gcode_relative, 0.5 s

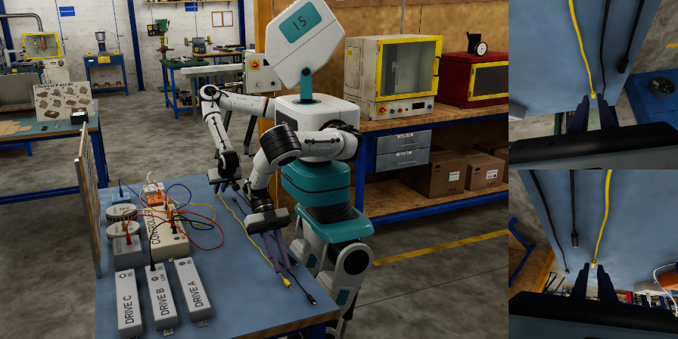R 333 -298 39, 4 -71 -71, 100 7 -1, 20. L 295 345 40, -5 70 -71, -100 -7 0, 20. Base. Camera 659 1348 720, -26 -90 -34, -95 29 -4

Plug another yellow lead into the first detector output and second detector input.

T1 G91 G1 X1.9 Y-22.9 Z-22.4 A0.1 B-0.1 C0.3 S19.6
T2 G91 G1 X-0.9 Y22.0 Z-22.3 A-0.2 B0.1 C0.0 S19.6
